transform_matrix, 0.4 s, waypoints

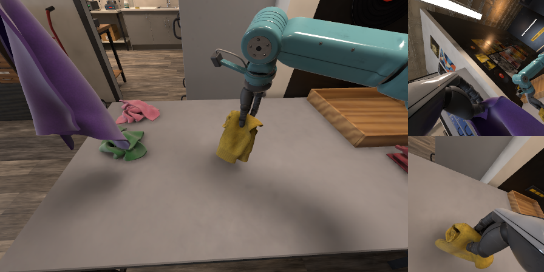R 554 -115 999, -25 18 -95, 79 -53 -31, 10, tips 14 33 125, 21 58 126, 4 59 126. L 440 253 1299, 50 -57 -65, -43 48 -76, 2, tips 15 -37 124, 21 -54 127, 4 -54 126. Base. Head 0 43. Camera 188 0 1279, 73 0 -68, 0 -100 0
right matrix: 0.563 0.788 -0.251 0.554 0.827 -0.535 0.176 -0.115 0.005 -0.306 -0.952 0.999; gripper: 0.010; thumb: 0.014 0.033 0.125; index: 0.021 0.058 0.126; middle: 0.004 0.059 0.126
left matrix: -0.751 -0.431 0.501 0.440 -0.660 0.483 -0.575 0.253 0.006 -0.762 -0.647 1.299; gripper: 0.002; thumb: 0.015 -0.037 0.124; index: 0.021 -0.054 0.127; middle: 0.004 -0.054 0.126
base: 0.000 0.000 0.000
head: 0.000 0.749

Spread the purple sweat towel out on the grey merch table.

right matrix: 0.747 0.644 -0.164 0.563 0.665 -0.724 0.182 -0.163 -0.001 -0.245 -0.970 1.016; gripper: 0.000; thumb: 0.016 0.041 0.123; index: 0.021 0.053 0.124; middle: 0.005 0.054 0.124
left matrix: -0.751 -0.430 0.502 0.439 -0.661 0.482 -0.575 0.253 0.006 -0.763 -0.646 1.300; gripper: 0.000; thumb: 0.019 -0.071 0.108; index: 0.019 -0.029 0.114; middle: 0.005 -0.043 0.120
